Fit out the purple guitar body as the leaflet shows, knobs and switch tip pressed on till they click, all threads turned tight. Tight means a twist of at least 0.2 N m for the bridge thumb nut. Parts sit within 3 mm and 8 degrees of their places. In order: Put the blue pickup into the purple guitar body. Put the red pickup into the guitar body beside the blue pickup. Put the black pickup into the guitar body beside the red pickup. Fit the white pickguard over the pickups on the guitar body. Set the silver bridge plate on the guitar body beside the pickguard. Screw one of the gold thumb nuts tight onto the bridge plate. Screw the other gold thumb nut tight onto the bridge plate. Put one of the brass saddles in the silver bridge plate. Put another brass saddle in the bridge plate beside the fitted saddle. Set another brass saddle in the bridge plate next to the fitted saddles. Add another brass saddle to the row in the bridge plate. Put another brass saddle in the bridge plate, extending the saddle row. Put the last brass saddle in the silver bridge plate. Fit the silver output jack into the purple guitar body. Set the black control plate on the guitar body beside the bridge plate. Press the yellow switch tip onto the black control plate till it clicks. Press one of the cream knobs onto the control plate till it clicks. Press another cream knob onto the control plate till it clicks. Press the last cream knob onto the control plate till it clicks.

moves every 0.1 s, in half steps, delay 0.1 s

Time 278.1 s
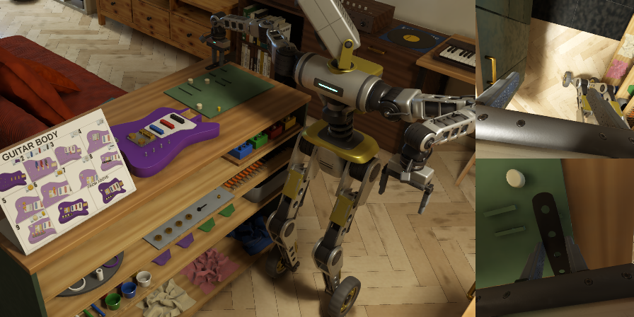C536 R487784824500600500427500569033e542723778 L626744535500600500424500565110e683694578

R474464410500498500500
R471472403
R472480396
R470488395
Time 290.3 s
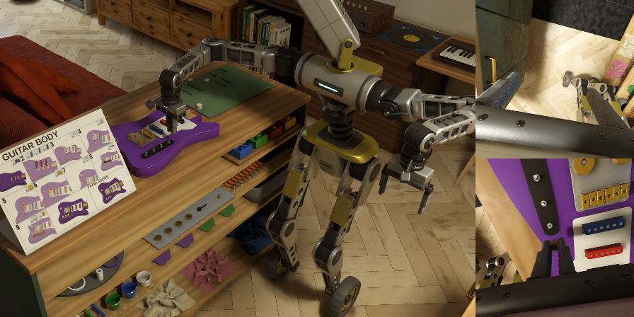C536 R450780665501600500424500565011e485724730 L625744535500600500424500565110e683694578

R490504483
hold
R498500500
hold
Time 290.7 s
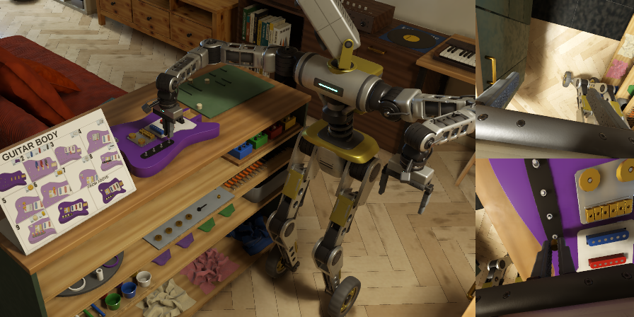C536 R448781662500600500424500565011e483724725 L626744535500600500424500565110e683694578

hold
R500506500
R500514500
R500516500
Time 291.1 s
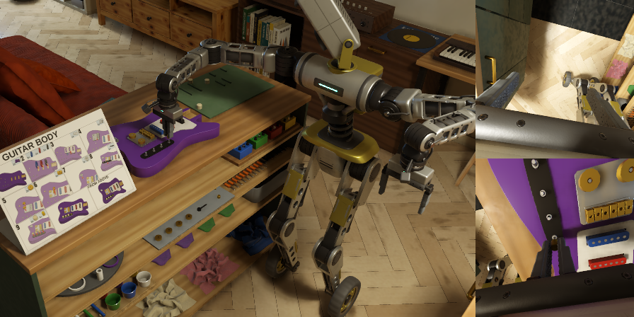C536 R448782662500600500424500565011e483724725 L626744535500600500424500565110e683694578

R500516502
R500516502
R500518502
R500518502
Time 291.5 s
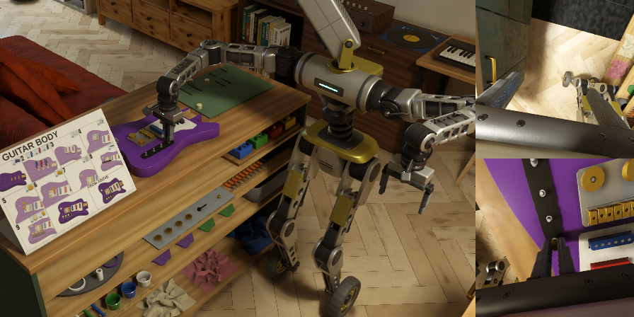C536 R448784662500600500424500565011e483725725 L626744535500600500424500565110e683694578

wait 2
R500518502502500498500
R500524502
R500530502
R500532502
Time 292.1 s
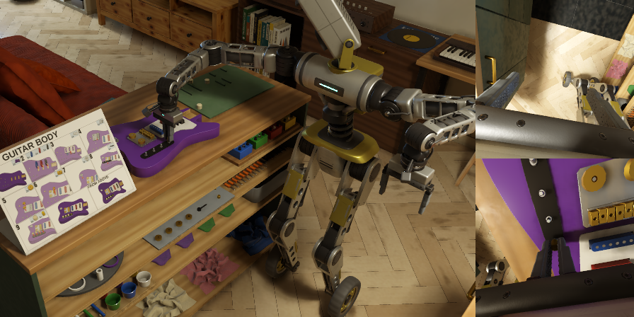C536 R448785662500600500424500565011e483725725 L626744535500600500424500565110e683694578

R500532502
R500524502
R500516502
R500510502
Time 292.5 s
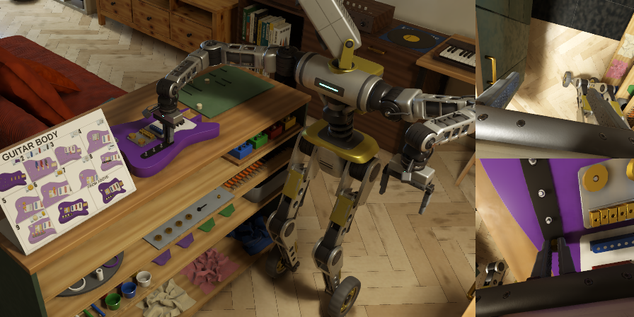C536 R448786662500600500424500565011e483726724 L626744536500600500424500565110e683694578

R500502502
R500498502
R500496502
hold
hold
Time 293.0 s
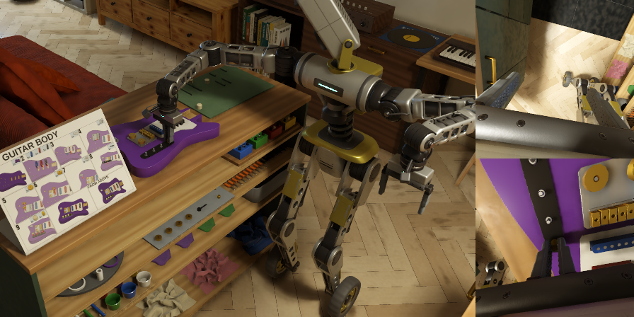C536 R448786662500600500424500565011e483726725 L625744535500600500424500565110e683694578

R500496502500500500510
R500496502500500500508
hold
hold
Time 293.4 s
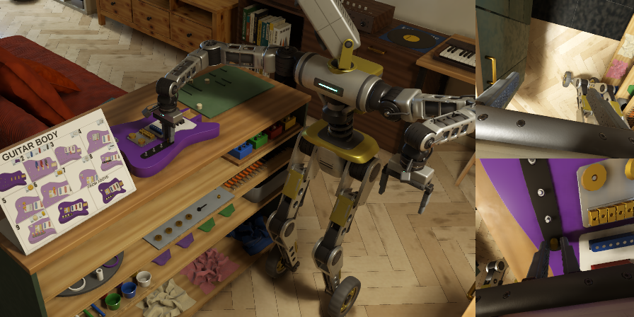C536 R448785662500600500424500565019e483725725 L626744535500600500424500565110e683694578

hold
hold
R500484500
R500468502500502500503
R506460519500506500500
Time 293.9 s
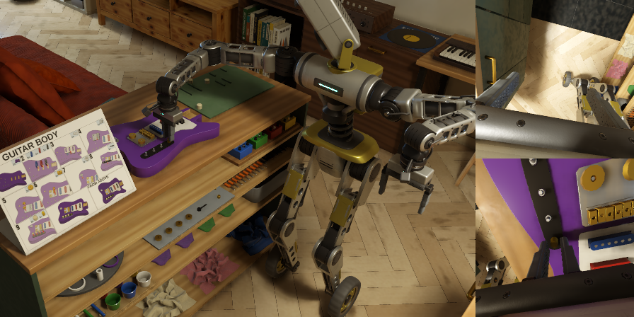C536 R448783662500600500424500565021e483725725 L625744535500600500424500565110e683694578

R513460543502512500503
R520468568500520500500
R524480588500526500504
R527490598500528500500
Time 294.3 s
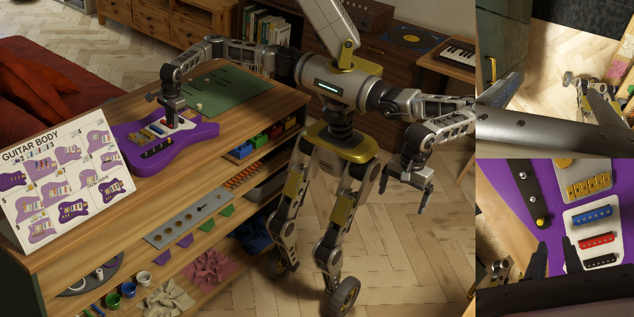C536 R451775674500600500432500574029e486723734 L626744535500600500424500565110e683694578

R529494595500528500500
R529500595500528500500
R527510596500528498504
R527516596500528498500e562488563
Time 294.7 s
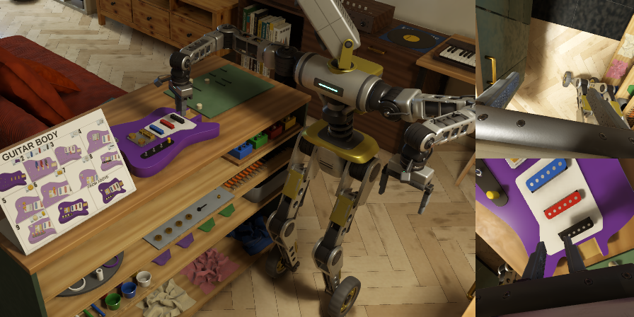C536 R457775695500600500450500587033e497720752 L626744535500600500424500565110e683694578

R527518594502528500500e567492561
R529518593500528500500e568492553
R527520594500528500500e570488546
R527520594500528500500e569490540
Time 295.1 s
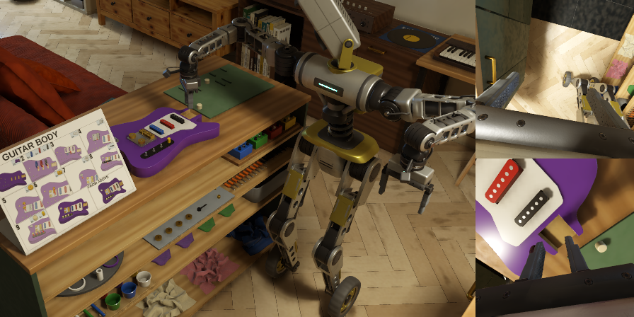C536 R463779716500600500470500595033e512717765 L626744535500600500424500565110e683694578

R527520594500526500500
R524520586500524500500
R523518574502522500500
R517512556502518500500
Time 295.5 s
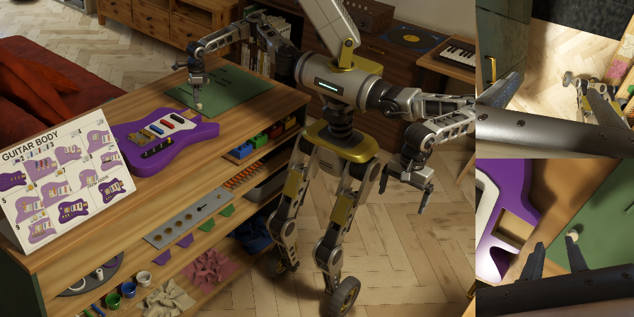C536 R469783736500600500489500599033e527715773 L626744535500600500424500565110e684693578

R510508539500512500500
R506506519
R501502506
hold
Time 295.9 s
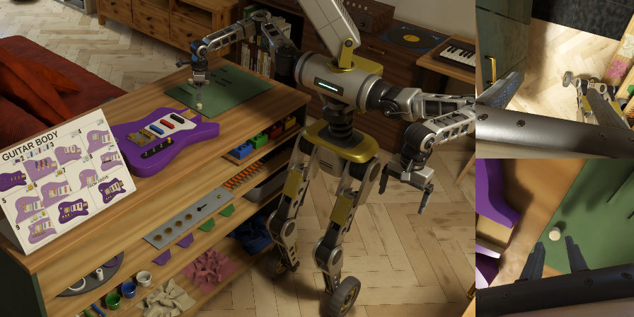C536 R471785743500600500497500600033e533714775 L626744535500600500424500565110e684693578

hold
R500512500e496508498
R500526500e492510497
R500536500e494508499
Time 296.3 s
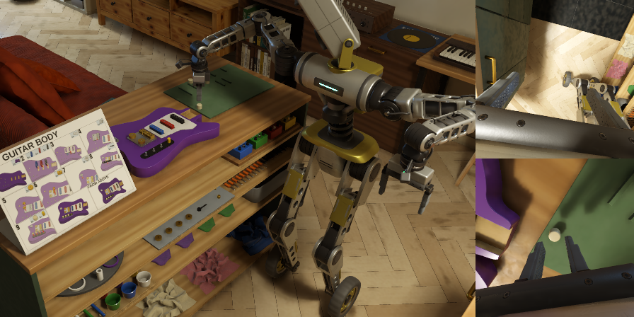C536 R471787743500600500496500600033e533714775 L626744535500600500424500565110e684693578

R500542500e490506497
R500538500e490504497
R500528500e494504499
R500514500
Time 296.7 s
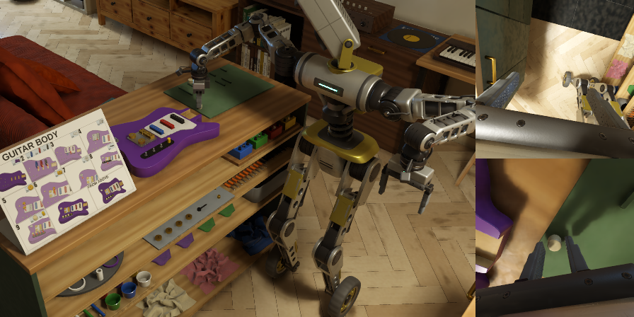C536 R471795743500600500496500600033e531716775 L625744535500600500424500565110e683694578

hold
hold
R500500500500500500467
hold
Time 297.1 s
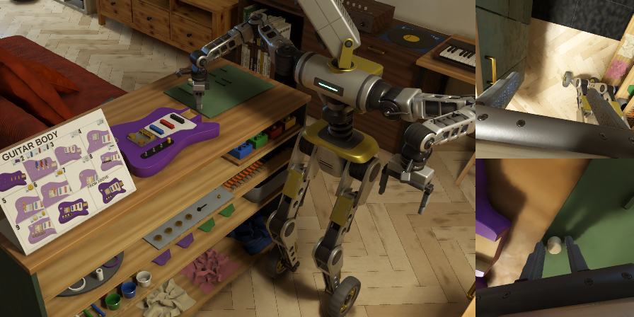C536 R470796743500600500496500600033e530716775 L626744535500600500424500565110e684693578

hold
hold
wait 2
R500482500
R500462498
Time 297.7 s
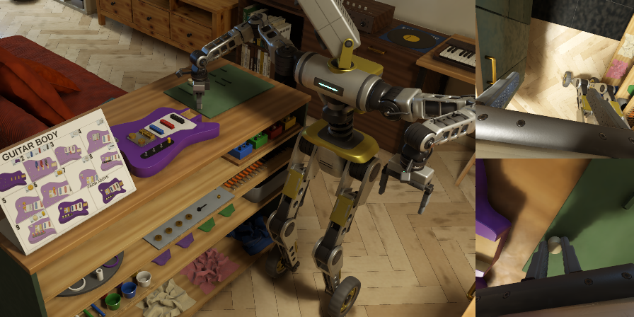C536 R471796743500600500496500600021e530716775 L626744535500600500424500565110e684693578

R497448488500504500500
R489442473500506498500e492496497
R478450446500510498500e462504486
R467462419502516500500e439510477
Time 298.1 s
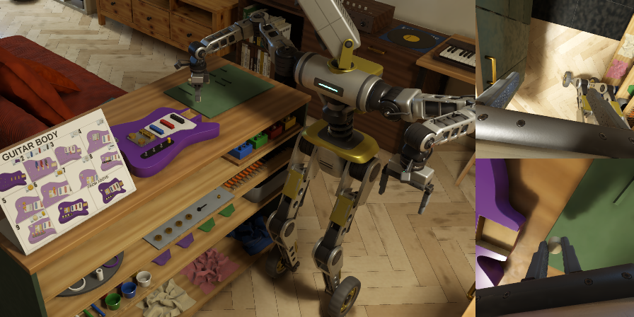C536 R469784739500600500500500600021e531714775 L626744535500600500424500565110e683694578

R461468406500520500500
R461472404500522500500
R461476404500522500500
R461482404500520500500
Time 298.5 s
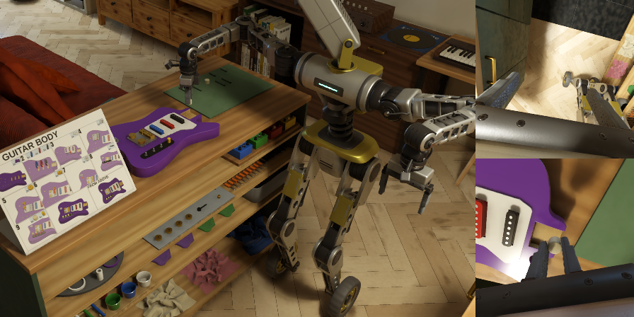C536 R461777718500600500515500599021e516716768 L626744535500600500424500565110e683694578

R459486402500520500500
R459488402500520502500
R459492402500520502500
R459496402500520502500
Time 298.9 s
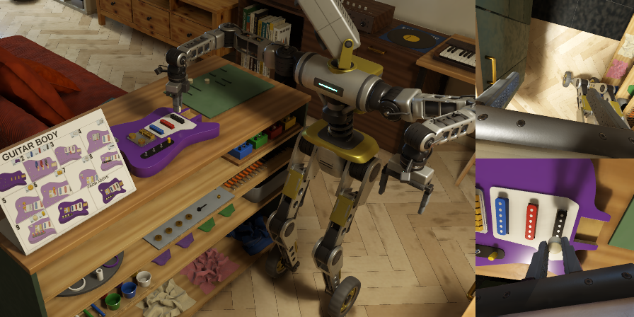C536 R452774696500600500530500595021e499719754 L626744535500600500424500565110e683694578

R460500400500520500500
R460502400498520500500
R459506402498520502500e457504408
R459508402500520502500e464500399
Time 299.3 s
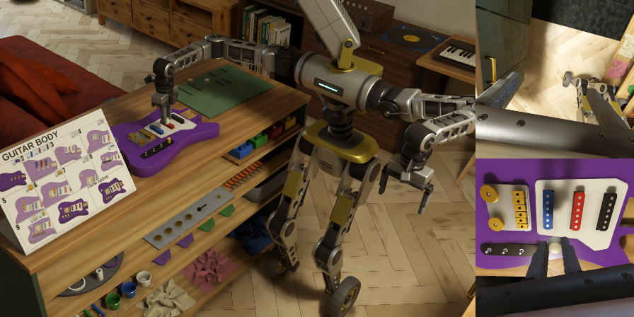C536 R443774674501600500545500589021e487723735 L626744535500600500424500565110e683694578

R459512402500520502500e472504395
R461520404500520502500e482510391
R462520412500518502500
R467520421498516502500
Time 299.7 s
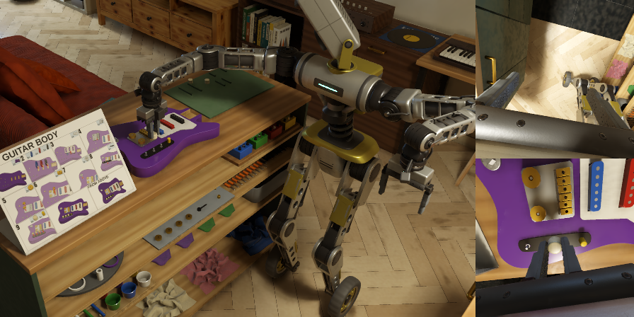C536 R434777653500600501558499581021e480724711 L626744535500600500424500565110e683694578

R475516440498512502500
R481512460500508502500
R490506479500504500500
R497502494500502500500
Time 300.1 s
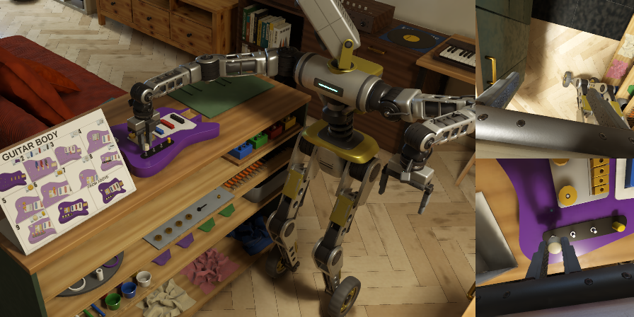C536 R429781641500600500565500576021e481725692 L626744535500600500424500565110e683694578

hold
hold
R500508500
R500514500
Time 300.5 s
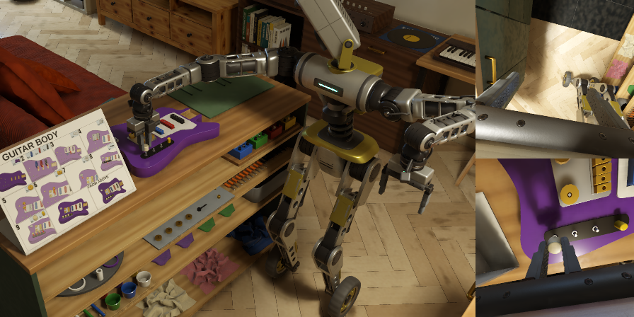C536 R429781641500600500565500576021e481725691 L626744535500600500424500565110e683694578

R500516502
R500516502
R500516500
R498518500
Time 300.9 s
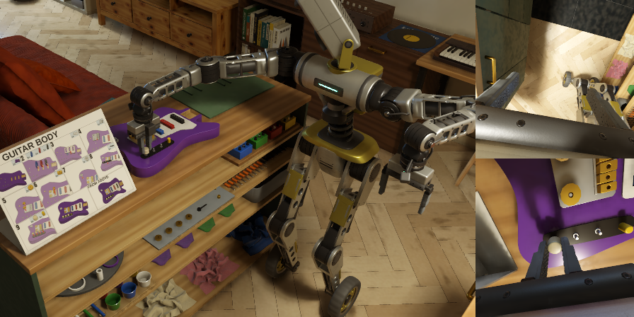C536 R429784641500600500565500576021e481726691 L626744535500600500424500565110e683694578

R498512500
hold
hold
R500510502
R500516502
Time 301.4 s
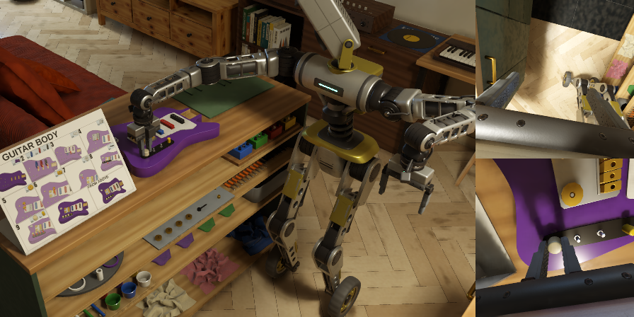C536 R429786641500600500565500576021e482727690 L626744535500600500424500565110e683694578

R500522502
R498526502
R498528502
R498524502
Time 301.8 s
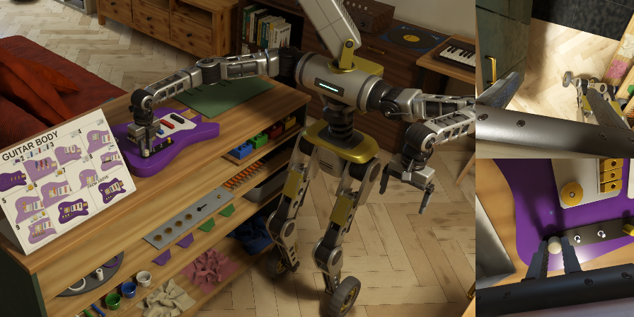C536 R429786641499600500565500576021e482728690 L626744536500600500424500565110e683694578

R498518502
R498510502
R498504502
R498498502
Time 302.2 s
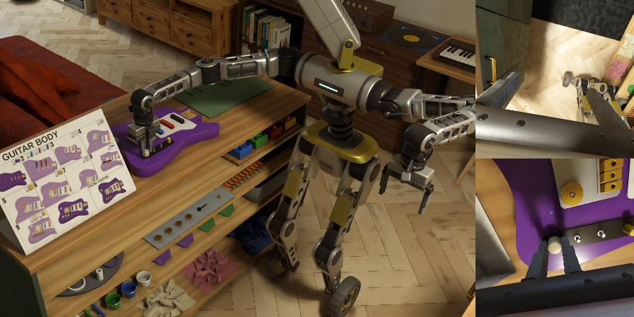C536 R429786641499600500565500576021e482728690 L626744535500600500424500565110e683694578

R498496502
hold
hold
R498496502500500500510
R498496502500500500509
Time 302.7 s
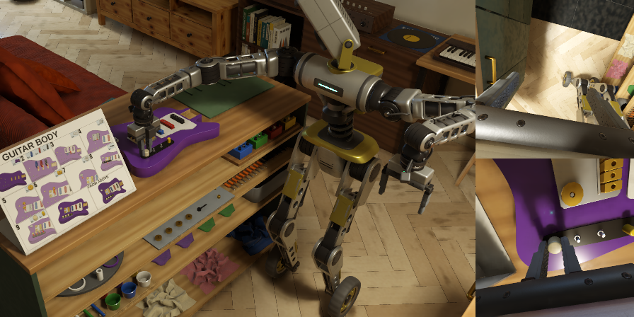C536 R429786641500600500565500576021e482728691 L626744535500600500424500565110e683694578

hold
R502500498
hold
hold
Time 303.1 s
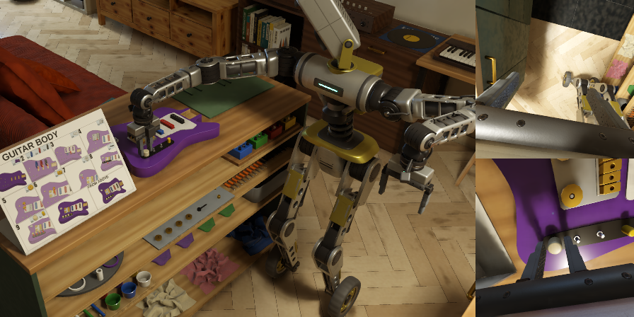C536 R429786641500600500565500576030e481727691 L626744535500600500424500565110e683694578

hold
R500482500
R500464504
R507456527
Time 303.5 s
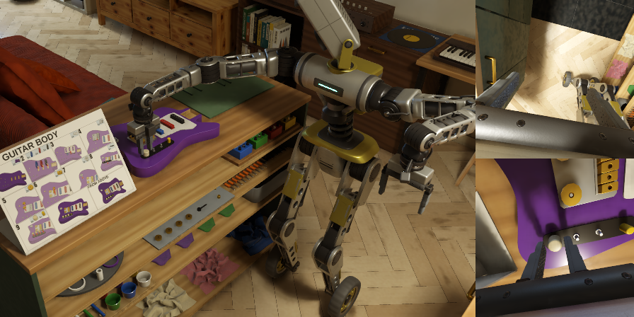C536 R429783641500600500565500576030e481727691 L625744535500600500424500565110e683694578

R516458555500498500500
R523468582
R529478597500496498500
R532488603500496498500
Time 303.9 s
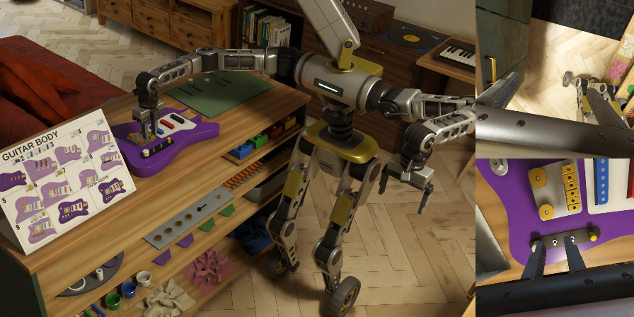C536 R433775655499600500564500577030e480724706 L626744535500600500424500565110e683694578

R532494605500496500503
R532496605500496500500
R532498605500496498500
R530502605502496498500
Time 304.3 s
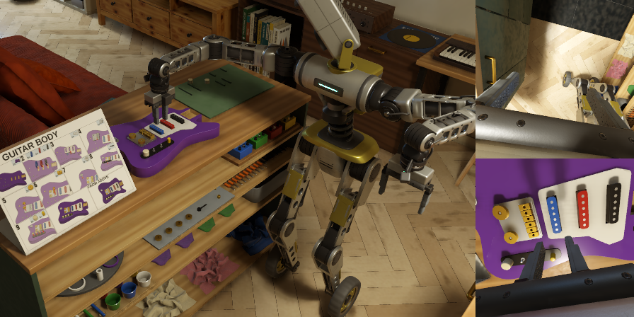C536 R440773678499600500562501579033e485723731 L626744535500600500424500565110e683694578

R530502605502496498500
R532500603500496498500
R532500603500496500500
R532500605500494500500
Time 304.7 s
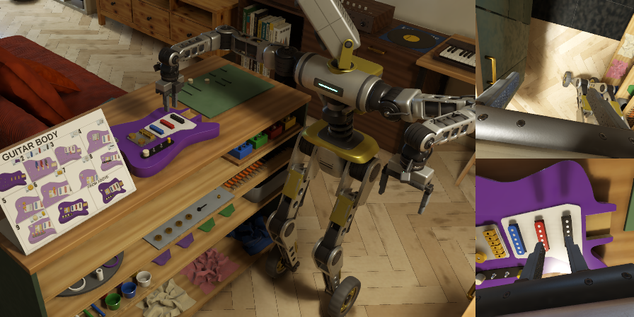C536 R447773701499600500559500581033e496720750 L626744535500600500424500565110e683694578

R530500605e566492563
R530500603500496498500
R532500603500496498500
R532502605502496500500
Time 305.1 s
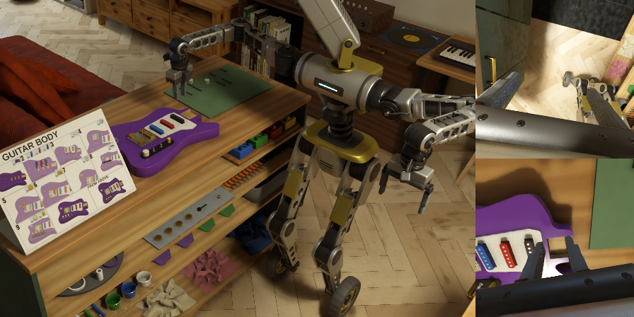C536 R454773724500600500556501583033e511718764 L626744535500600500424500565110e683694578

R530502605502496500500
R530504605500496500500e566500531
R530506603500496500500
R530510603500496500500
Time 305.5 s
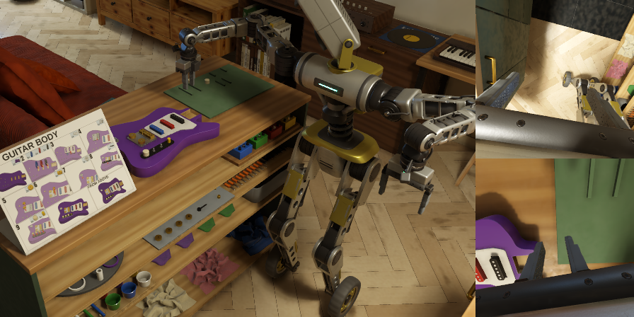C536 R460774747499600500554500584033e526716773 L626744535500600500424500565110e683694578

R532516603500496498500
R532520603500496500500e548504513
R530522601502496500500e539512510
R530524601502496500500e529510507
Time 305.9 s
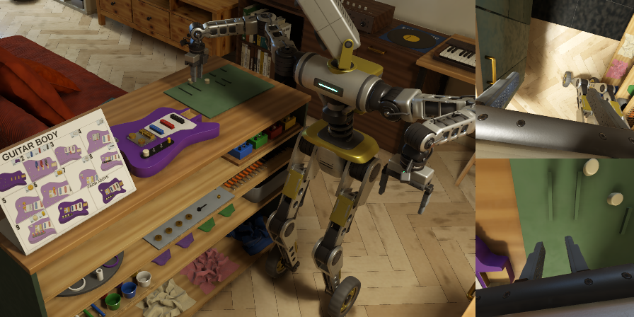C536 R467778770500600500551501586033e538715777 L626744535500600500424500565110e683694578

R529524599500496500500e525512505
R527522596500496500500
R526518586
R519514564502498500500
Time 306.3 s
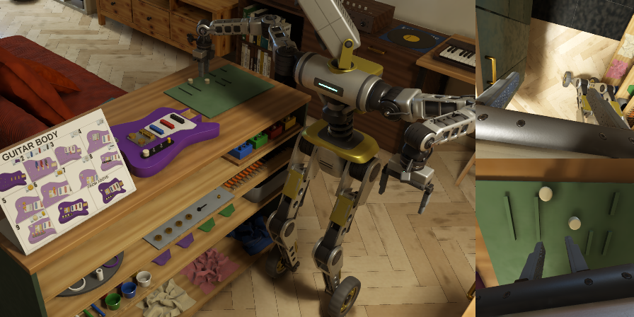C536 R473783792500600499548501587033e543718778 L626744535500600500424500565110e683694578

R513510543
R506506521500498500500
hold
hold
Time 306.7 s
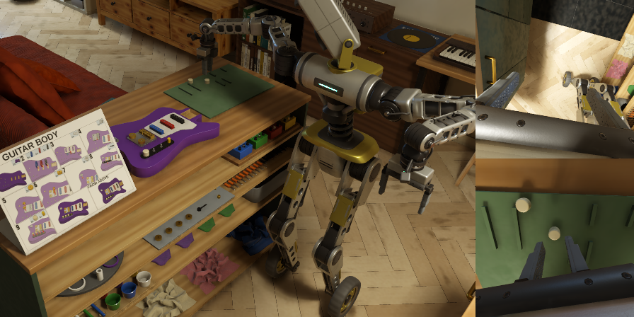C536 R476785800500600499547500588033e544719778 L626744535500600500424500565110e683694578

R498498500
hold
R500500500
R500502500
R500514500
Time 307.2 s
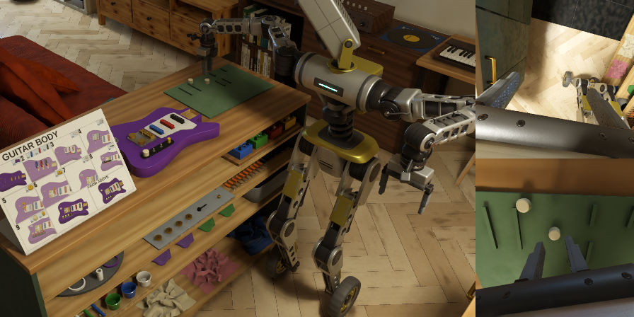C536 R476785800500600500547500588033e544719778 L626744535500600500424500565110e683694578

R498526498
R498536498
R500542500e500522498
R502538502e500522498
